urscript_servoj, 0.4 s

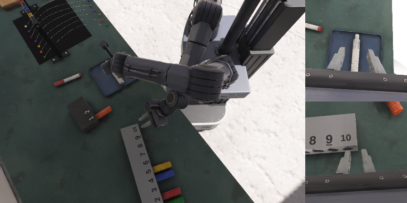R joints -75 78 -10 60 138 -44 80, 390 370 49, 61 19 -77, 30 -95 1, 23. L joints 24 28 35 102 -12 34 134, 524 115 134, 33 -50 -80, -84 -55 0, 48. Torso joints 482. Camera 360 611 987, -2 -34 -94, -100 3 1
servoj([-1.3003, 1.3553, -0.1828, 1.0496, 2.4098, -0.7669, 1.3910]) # right
rq_move(202) # right
servoj([0.4194, 0.4956, 0.6193, 1.7837, -0.2059, 0.5915, 2.3315]) # left
rq_move(144) # left
set_torso([0.482])

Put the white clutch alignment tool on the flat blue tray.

servoj([-1.2996, 1.1903, -0.1795, 1.2143, 2.3892, -0.7608, 1.3802]) # right
